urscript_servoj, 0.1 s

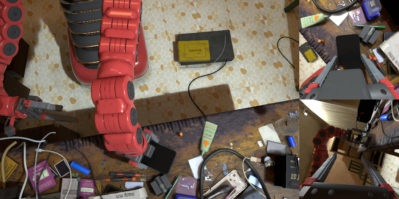R joints 48 8 -9 13 80 -36 159, 583 -103 86, 33 93 18, 21 11 -97, 80. L joints -4 24 -5 8 -19 -33 65, 742 129 38, 16 23 -96, 82 -57 0, 76. Torso joints 612. Camera 782 123 888, -24 4 -97, 18 98 0
servoj([0.8443, 0.1427, -0.1553, 0.2197, 1.3896, -0.6335, 2.7811]) # right
rq_move(0) # right
servoj([-0.0734, 0.4133, -0.0859, 0.1458, -0.3267, -0.5707, 1.1350]) # left
rq_move(12) # left
set_torso([0.612])

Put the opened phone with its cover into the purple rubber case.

servoj([-0.0725, 0.4158, -0.0846, 0.1398, -0.3225, -0.5669, 1.1394]) # left
rq_move(43) # left
